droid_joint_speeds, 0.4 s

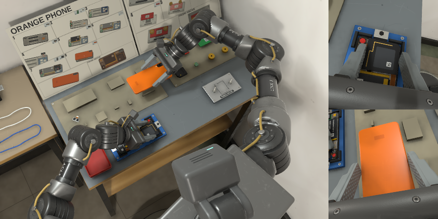R joints 55 57 -55 80 -66 24 -147, 560 -335 84, 17 74 -65, 97 -23 0, 76. L joints 53 0 -69 80 -60 -11 -135, 421 -192 27, -17 -73 -66, -97 23 0, 54. Torso joints 784. Base. Camera 74 153 1217, 28 -34 -90, -70 -71 5

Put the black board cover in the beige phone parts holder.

[0.00, 0.00, 0.00, 0.00, 0.00, 0.00, 0.00, 0.40, 0.10, 0.09, 0.11, 0.11, -0.05, -0.05, 0.22, 0.60, 0.000, 0.000, 0.000, 0.000]
